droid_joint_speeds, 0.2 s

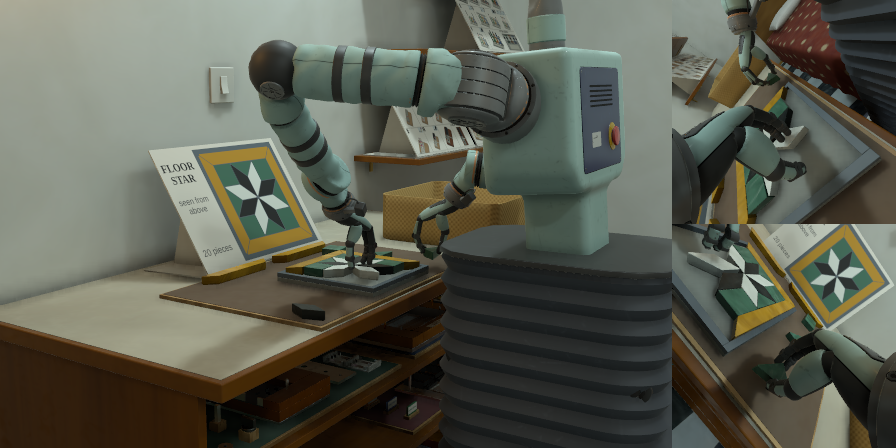R joints 31 62 -62 143 41 -95 104, 329 -177 53, 0 0 -100, 99 16 0, 21, tips 13 22 104, 20 56 105, 6 56 105. L joints 96 48 -117 113 102 -14 -18, 373 52 62, 0 0 -100, 2 100 0, 41, tips 13 -12 104, 20 -66 105, 6 -66 106. Torso joints 268. Base. Camera -440 1390 423, 54 -83 -18, -84 -54 0

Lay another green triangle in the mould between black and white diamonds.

[0.22, -0.43, 0.07, 0.05, 0.48, -0.78, 0.36, 0.92, -0.003, 0.005, 0.000, 0.000, 0.000, 0.000, 0.000, 0.000, 0.000, -0.06, 0.84, -0.26, 0.46, -0.27, 0.14, -0.12, 0.49, 0.000, 0.000, 0.000, 0.000, 0.000, 0.000, 0.000, 0.000, 0.000, -0.007, 0.000, 0.000, 0.00]
